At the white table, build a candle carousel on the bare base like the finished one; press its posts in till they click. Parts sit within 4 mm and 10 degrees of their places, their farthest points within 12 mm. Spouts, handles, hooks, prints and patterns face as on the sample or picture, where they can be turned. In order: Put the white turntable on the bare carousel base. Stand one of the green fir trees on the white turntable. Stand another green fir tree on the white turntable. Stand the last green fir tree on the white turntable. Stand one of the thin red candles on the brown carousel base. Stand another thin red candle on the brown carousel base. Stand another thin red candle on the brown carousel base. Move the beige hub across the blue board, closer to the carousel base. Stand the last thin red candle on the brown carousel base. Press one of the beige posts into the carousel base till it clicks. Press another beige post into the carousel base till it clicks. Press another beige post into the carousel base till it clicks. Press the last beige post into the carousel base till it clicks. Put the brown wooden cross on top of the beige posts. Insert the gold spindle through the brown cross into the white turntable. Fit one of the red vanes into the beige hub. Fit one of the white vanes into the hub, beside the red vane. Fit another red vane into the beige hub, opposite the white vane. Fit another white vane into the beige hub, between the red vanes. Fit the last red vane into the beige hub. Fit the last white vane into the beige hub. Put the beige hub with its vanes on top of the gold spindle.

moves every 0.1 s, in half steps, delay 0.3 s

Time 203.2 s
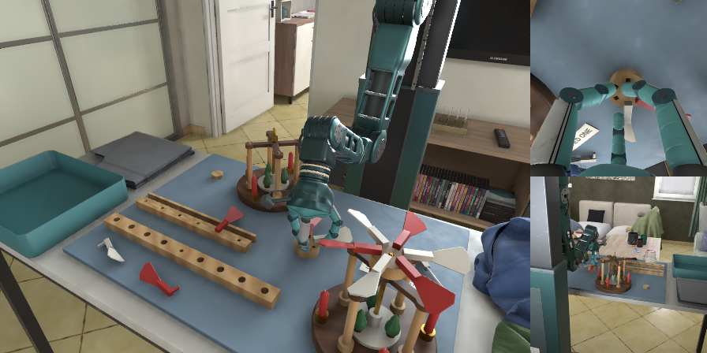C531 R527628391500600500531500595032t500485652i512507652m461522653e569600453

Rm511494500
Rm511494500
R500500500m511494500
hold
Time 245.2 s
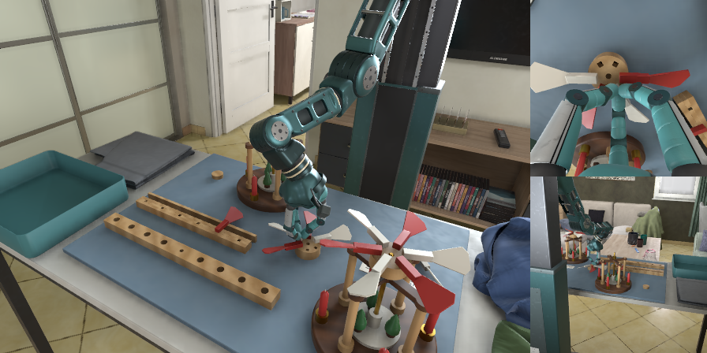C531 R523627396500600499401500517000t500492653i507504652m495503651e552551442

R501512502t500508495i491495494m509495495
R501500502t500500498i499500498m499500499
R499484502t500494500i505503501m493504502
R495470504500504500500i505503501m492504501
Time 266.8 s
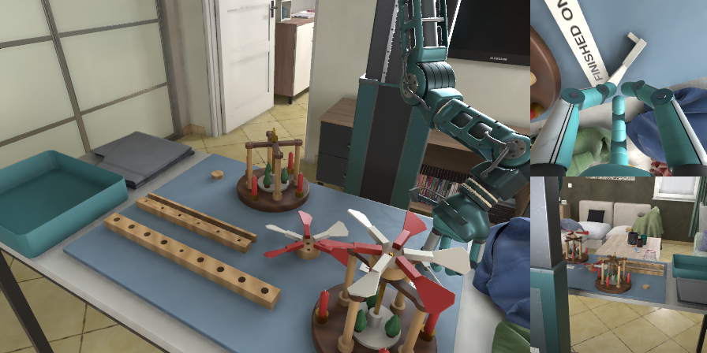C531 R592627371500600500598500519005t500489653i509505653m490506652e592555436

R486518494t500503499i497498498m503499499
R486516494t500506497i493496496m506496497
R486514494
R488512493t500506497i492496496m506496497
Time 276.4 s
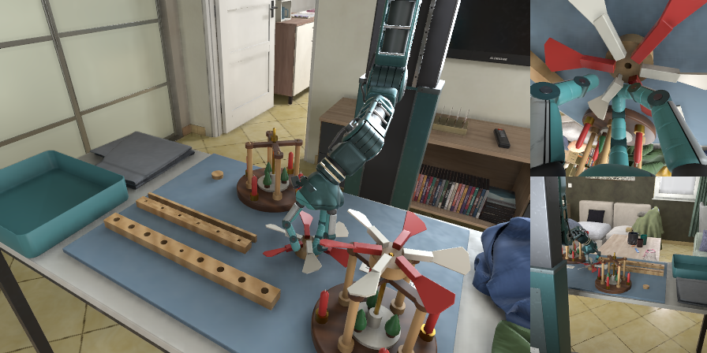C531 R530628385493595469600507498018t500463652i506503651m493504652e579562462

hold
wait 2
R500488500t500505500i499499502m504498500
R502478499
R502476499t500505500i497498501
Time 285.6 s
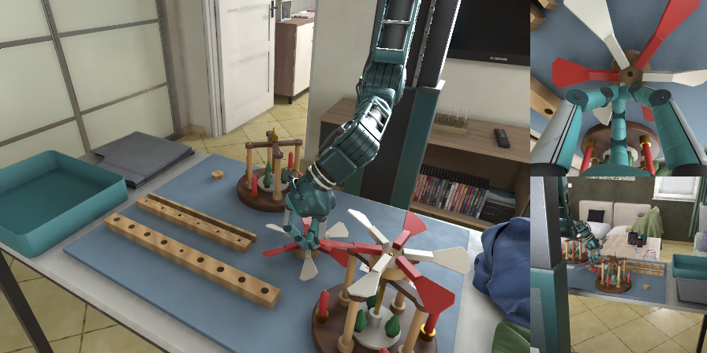C531 R526627387499600499600501494000t500494650i505503648m495503649e572558446

R504506505i466481468
hold
hold
hold
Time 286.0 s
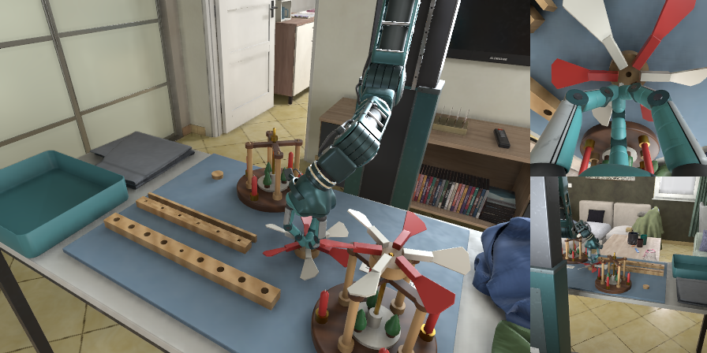C531 R527627388499600500600501494000t500494651i505503649m495503650e572558446

R500500500i467481468m533481467
Rt500528478
Rt500527478i468481468
Ri468482468m532482467
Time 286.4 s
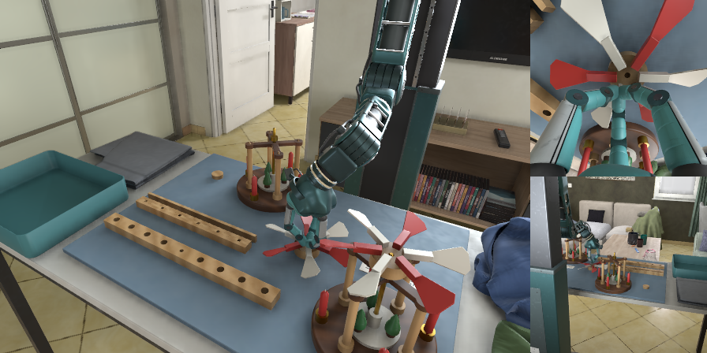C531 R527627388499600500600501494000t500494651i505503649m495503650e572558447

Rt500526478i469482468
R499504498t500522482i473484474m527484473
R498510499t500516487i479488482m521488481
R498516501t500510492i487492489m514492489
R501522502t500516490i481489485m520489485
R501526502t500526480i470482471m531482471
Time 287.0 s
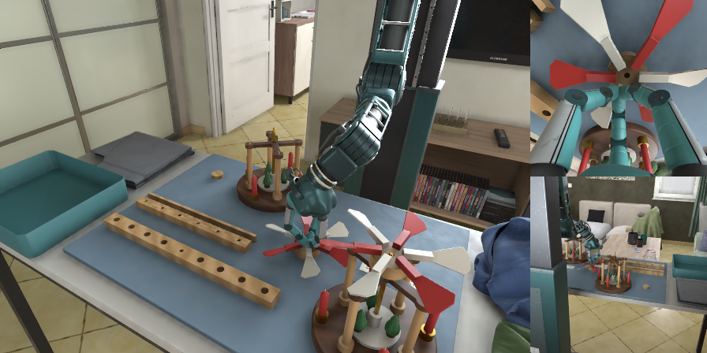C531 R527627388499600500600501494000t500493650i505503648m495503648e572558446

R501526502t500527480i469482472
Rt500527481m532482472
Ri468482473
hold
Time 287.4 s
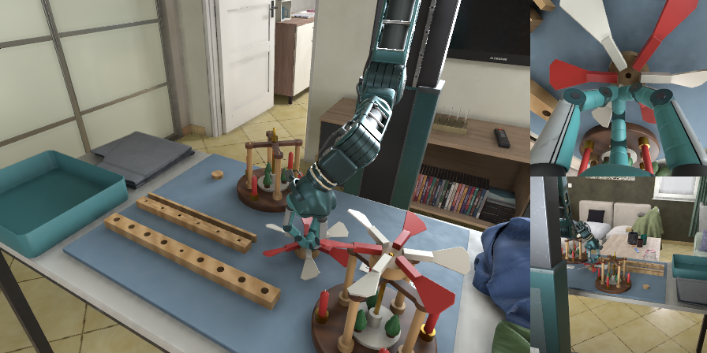C531 R527628388499600499600501494000t500494649i505503647m495503647e572558446

R502524506m532481472
R502526506t500527480m533481471
R500528508i468481472
R501528510t500528480
Ri467481471
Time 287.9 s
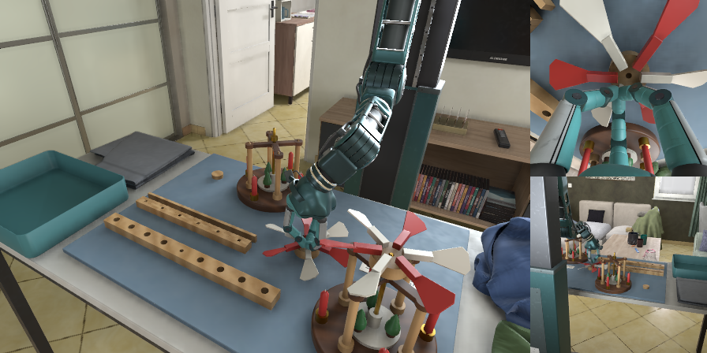C531 R527628388499600499600501494000t500494650i505503647m495503647e572558446

hold
Rm534481470
hold
hold
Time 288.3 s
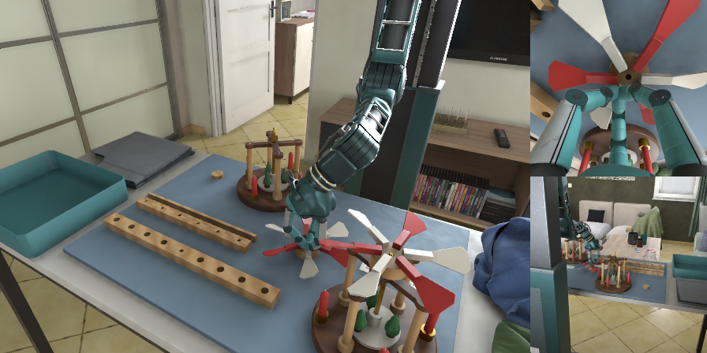C531 R526628388499600498600501494000t500494650i505503648m495503648e572558446

R502516508t500526481i469482473m532482472
R503504510t500508492i486492489m515491489
R502490508t500480501i516509502m484509502
R502478506t500466502i533519504m467519504
R502474508i533519504m467519504
R504482514t500477501
R503498520i510506500m490506500
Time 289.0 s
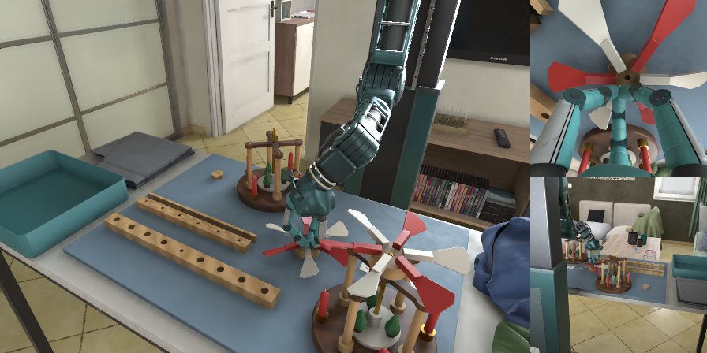C531 R526627389500600500600500494009t500485650i510506648m490506649e572559448

R503512518
R501512512
hold
hold
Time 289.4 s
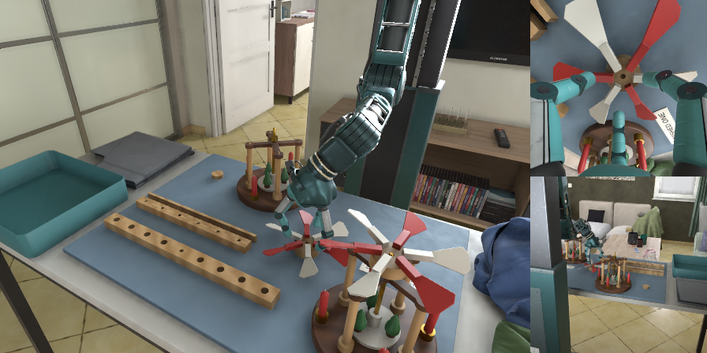C531 R527624392499600500600501494073t500455652i539522652m461522652e574560451

hold
R502524501499500498500t500505500i496498500m504498500
R502544501
R501546502t500505500i496498500m504498500
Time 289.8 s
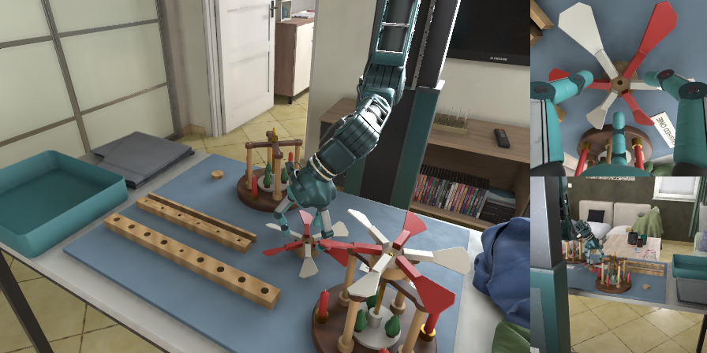C531 R527625393499600500600501494074t500454652i539523652m461523652e574560451

R501534502t500505500i496498500m504497500
R501518502t500505500i496498500m504497500
R501506502t500505500i496498500m504497500
Rt500505500i496498500m504497500
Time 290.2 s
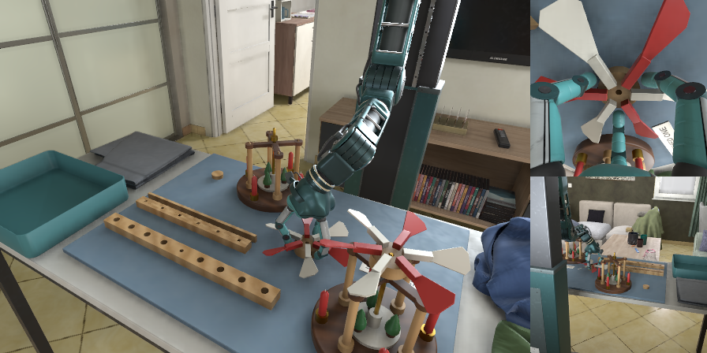C531 R528633394501600500600499494064t500460652i535520652m465520652e573560450

R500500500502500499500t500505500i496498500m504497500
R500500500t500499500i499500500m504497500
Rt500504499i495497499m505497499
Rt500511496i486492495m513492495
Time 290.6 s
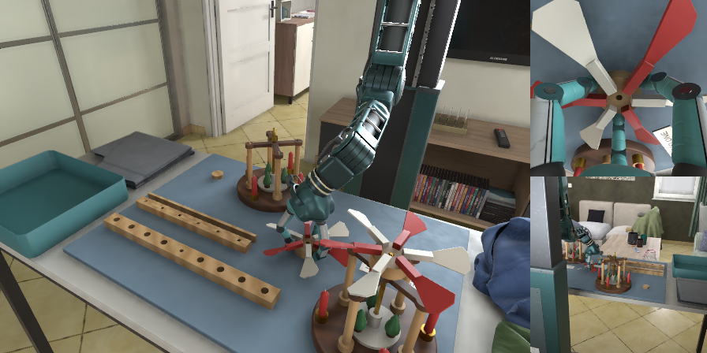C531 R528634394500600500600500494055t500465653i532518652m469518653e573560450

Rt500518494i478487491m520488491
Rt500518494i478487491m522487491
Rm521488491
R498496501
R497478505499502498500
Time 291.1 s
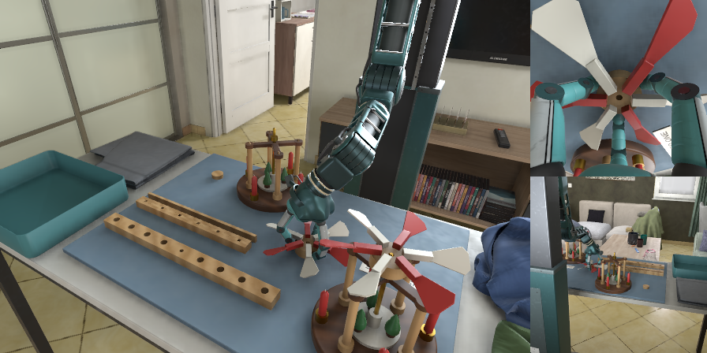C531 R528634394501600500600499494052t500466652i530517652m471517652e573559450

R496454516499504496500
R491430534502508491500
R486412554503510487500
R479404566503510487500
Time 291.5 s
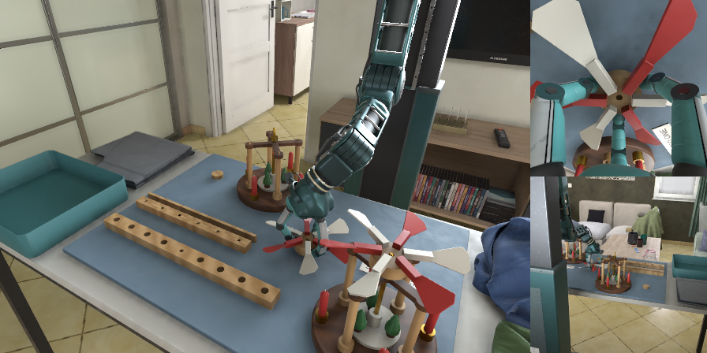C531 R527630395502600500600498493051t500467652i530517652m471517652e573560452

R474402573503506489500
R471404576504504491500
R470408579502502493500
R467416586
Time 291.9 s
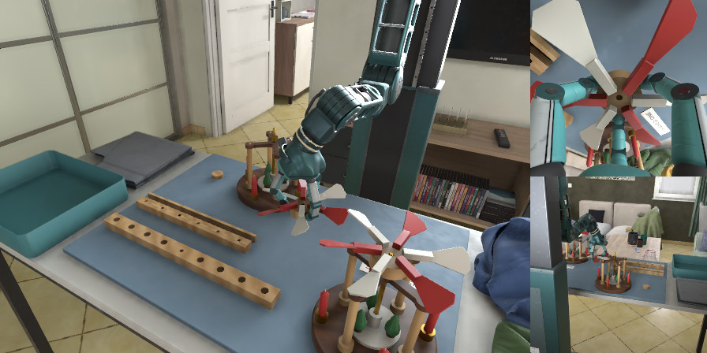C531 R523610408510599501599490487051t500467652i530517652m471517652e574561458

R465422592501502498500
R467428598501502502500
R468436602500502506500
R473452605499498513500
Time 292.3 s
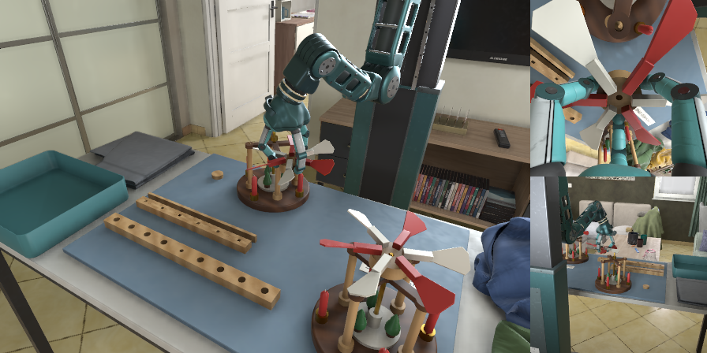C531 R517592426514599501598487485051t500467652i530517652m471517652e572561461

R477470599500496516500
R485494581500494516500
R493512556501492512500
R497514528
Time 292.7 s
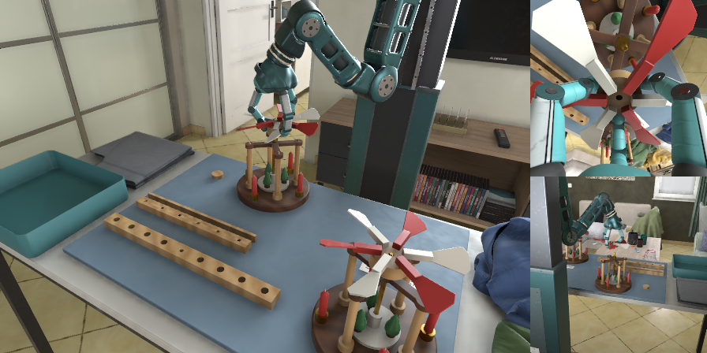C531 R510581447506600500599494486051t500467652i530517652m471517652e573562466

hold
hold
hold
R498504501500498500500
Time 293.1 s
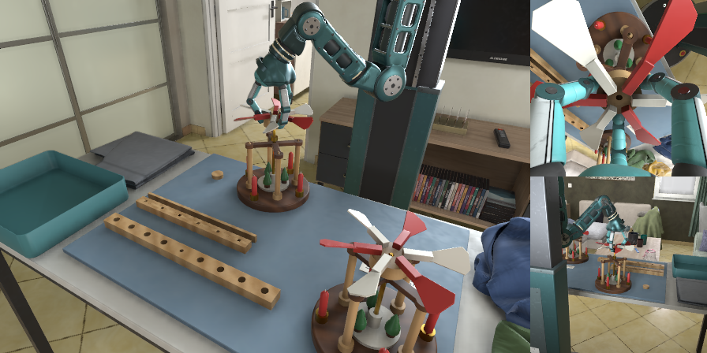C531 R509583455500600500599500490051t500467652i530517652m471517652e579562469

R499510502
R501510502501498502500
R502508499
R500506500i479486491
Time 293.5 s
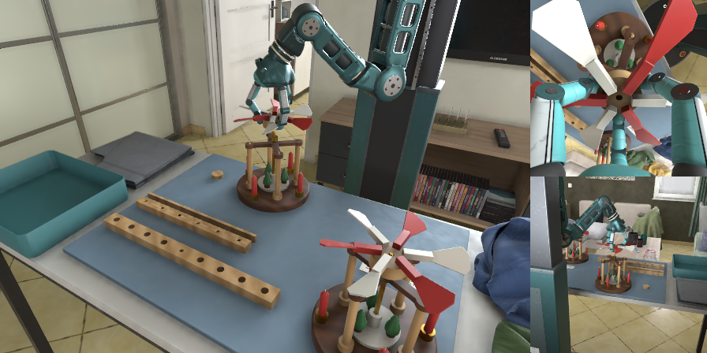C531 R509584455500600500600500491051t500467652i530517652m471517652e579562469

R500508500i479486491
Ri479486491
Ri479486491
Ri479486491
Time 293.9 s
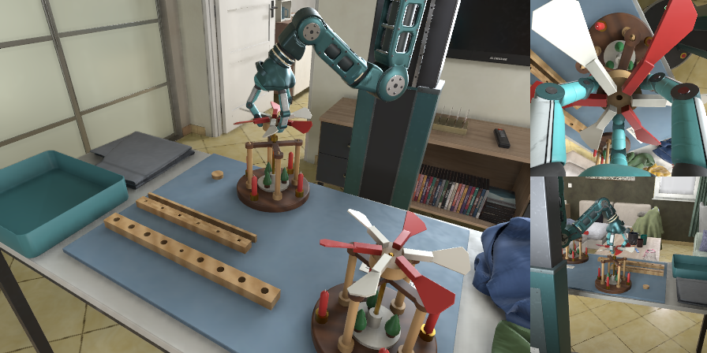C531 R509586455500600500600500491051t500467652i530517652m471517652e581562470

Ri479486491
R500500500i479486491
R500508500i479486491
R500516500i479486491
R500524500i479486491
R500528500i479486491
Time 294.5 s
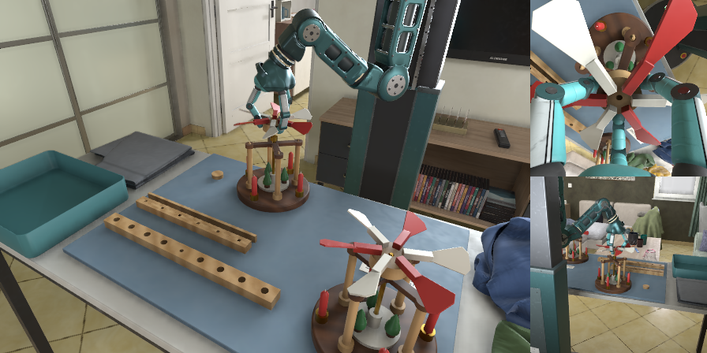C531 R509586455499600500600501491051t500467652i530517652m471517652e581562470

R502526499i479486491
R500520500i479486491
Ri480486491
Ri480486491
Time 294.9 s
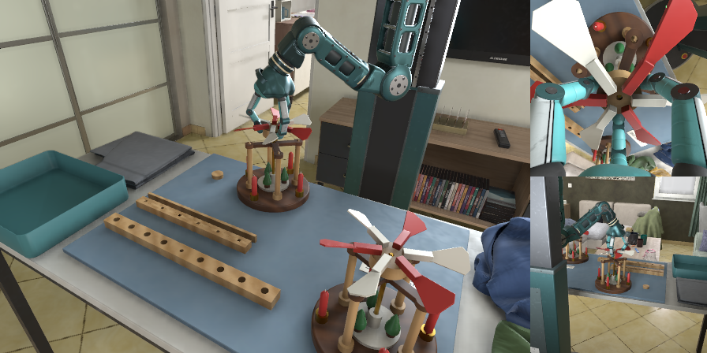C531 R509592455500600500600500491051t500467652i530517652m471517652e584562471

R500508500499500498500i480486491
Ri480486492
Ri480486492
Rt500513496i485489495m516491494
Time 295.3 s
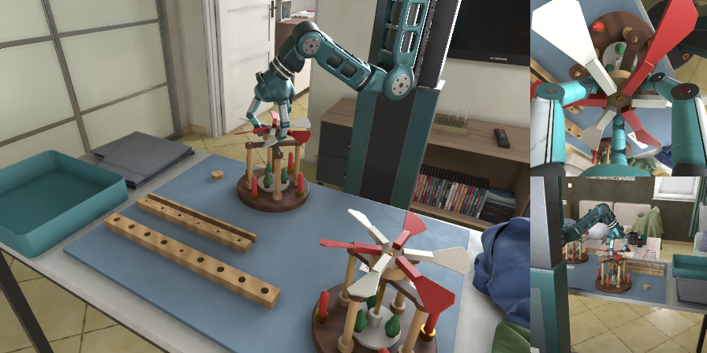C531 R509593455499600500600501491051t500467652i530517651m471517652e584562471

R502504499t500504499i495496499m506497499
R502500499t500499500i501500500m499500500
R500500500t500499500
Rt500498500i501501500m499501500
Rt500498500i501501500m498501500
